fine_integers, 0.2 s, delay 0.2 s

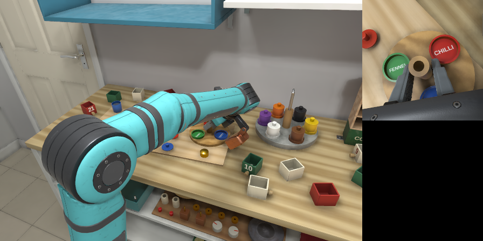R 666 -261 53, 42 48 -77, 75 -67 0, 29. Camera -154 -244 641, 82 10 -57, 8 -100 -6
66628,-26063,5319,-24836,-11108,-8922,2938

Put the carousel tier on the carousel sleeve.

66688,-26075,6662,-24852,-11113,-8912,6
